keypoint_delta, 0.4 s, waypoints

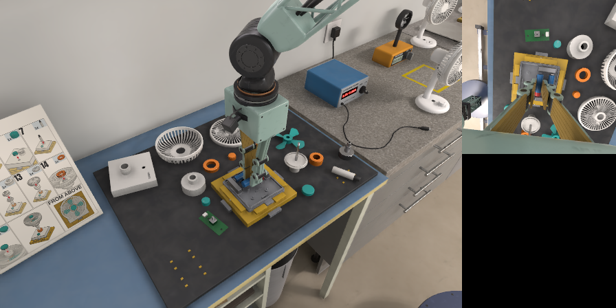R 45 611 562, 0 100 0, -58 0 82, 15. Camera 689, -1 69 72, 100 2 0

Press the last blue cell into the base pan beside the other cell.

R500504500495499506504499494
